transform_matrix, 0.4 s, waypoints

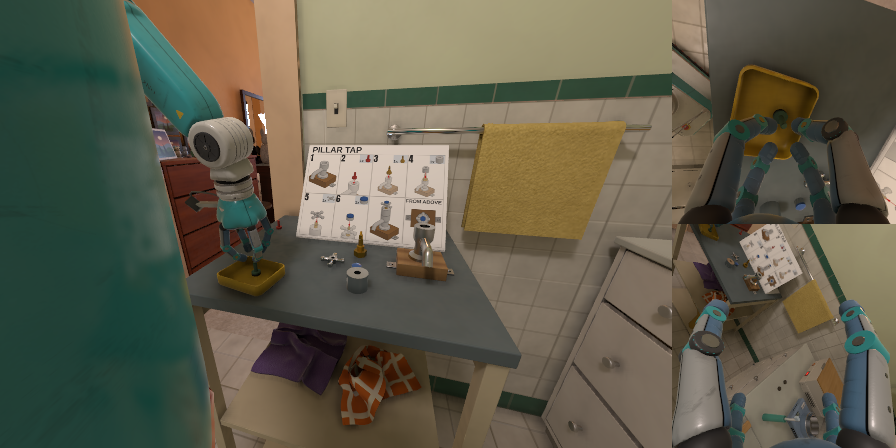R 382 -350 473, 42 82 -40, 91 -41 11, 126, tips 0 -73 123, 72 0 123, 0 72 123, -72 0 123. L 229 512 61, 13 15 -98, -10 99 14, 24, tips 0 19 123, 18 0 124, 0 -19 123, -18 0 123. Head 55 19. Camera 130 76 267, 55 77 -33, 81 -58 0
right matrix: 0.074 0.907 0.415 0.382 0.412 -0.407 0.815 -0.350 0.908 0.110 -0.404 0.473; gripper: 0.126; thumb: 0.000 -0.073 0.123; index: 0.072 0.000 0.123; middle: 0.000 0.072 0.123; ring: -0.072 0.000 0.123
left matrix: -0.987 -0.096 0.127 0.229 -0.077 0.986 0.150 0.512 -0.140 0.138 -0.981 0.061; gripper: 0.024; thumb: 0.000 0.019 0.123; index: 0.018 0.000 0.124; middle: 0.000 -0.019 0.123; ring: -0.018 0.000 0.123
head: 0.952 0.340

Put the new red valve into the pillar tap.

right matrix: 0.075 0.906 0.416 0.382 0.412 -0.408 0.815 -0.350 0.908 0.110 -0.404 0.473
left matrix: -0.957 -0.166 0.238 0.298 -0.082 0.941 0.328 0.644 -0.279 0.294 -0.914 0.073; gripper: 0.028; thumb: 0.000 0.021 0.123; index: 0.021 0.000 0.124; middle: 0.000 -0.020 0.123; ring: -0.021 0.000 0.123
